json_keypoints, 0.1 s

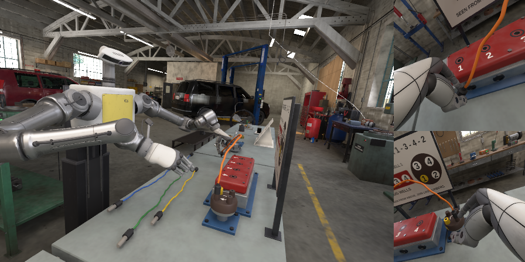R 615 -204 208, 29 74 -61, 94 -35 3, 22, tips 14 24 134, 16 78 135, 7 47 80, -11 44 71. L 628 314 130, -1 -7 -100, -98 -22 3, 5, tips 16 -35 134, 17 -63 135, 7 -48 68, -11 -46 60. Base. Camera 871 -805 461, -34 92 -18, 93 36 8
{"right": {"points": [580.1, -292.9, 280.6, 595.5, -197.0, 206.9, 635.1, -211.8, 208.2], "thumb": [14.2, 23.9, 133.7], "index": [16.0, 77.8, 135.1], "middle": [6.6, 47.0, 80.1], "ring": [-10.7, 43.9, 71.0]}, "left": {"points": [629.5, 322.1, 250.0, 615.7, 311.1, 130.6, 639.7, 316.4, 129.9], "thumb": [16.0, -34.9, 133.6], "index": [17.1, -62.8, 134.8], "middle": [7.4, -48.4, 68.2], "ring": [-11.2, -46.3, 60.2]}, "base": [0.0, 0.0, 0.000]}

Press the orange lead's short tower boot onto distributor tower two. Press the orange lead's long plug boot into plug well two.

{"right": {"points": [579.9, -292.8, 280.7, 595.4, -197.0, 207.0, 634.8, -211.6, 208.3], "thumb": [14.5, 23.6, 133.7], "index": [15.6, 77.7, 135.0], "middle": [6.2, 47.2, 80.0], "ring": [-10.7, 43.9, 71.1]}, "left": {"points": [645.3, 319.8, 281.7, 637.6, 290.8, 165.1, 657.2, 294.9, 164.5], "thumb": [18.0, -50.9, 128.6], "index": [20.1, -46.8, 128.8], "middle": [7.4, -48.0, 68.7], "ring": [-11.2, -46.3, 60.1]}}
